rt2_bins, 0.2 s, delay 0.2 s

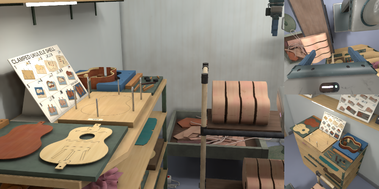R 195 -278 1179, 0 0 -100, 0 100 0, 110. Base. Camera 281 1380 1346, 32 -90 -28, -94 -33 -4

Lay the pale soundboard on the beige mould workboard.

0 128 128 128 128 128 128 0 170 128 132
